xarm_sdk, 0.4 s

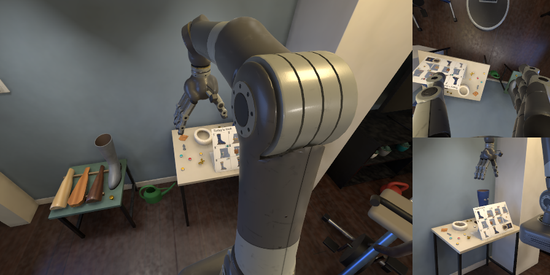R 541 -63 608, 0 0 -100, 0 100 0, 152, tips 0 -92 176, 30 90 178, 0 90 178, -30 90 178. Base. Head -22 42. Camera 17 126 1025, 69 -27 -68, -37 -93 0
arm.set_servo_cartesian([541.0, -63.4, 608.4, -180.0, 0.0, 180.0])
arm.set_gripper_position(850)
arm.move_thumb(0.0, -92.3, 176.0)
arm.move_index(30.3, 90.1, 178.2)
arm.move_middle(0.0, 90.1, 178.2)
arm.move_ring(-30.3, 90.1, 178.2)
base.move(0.0, 0.0, 0.0)
head.move(-21.6, 42.5)

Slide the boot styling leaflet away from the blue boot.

arm.set_servo_cartesian([540.7, -64.0, 608.3, -180.0, 0.0, 180.0])
base.move(35.3, -1.7, -5.6)
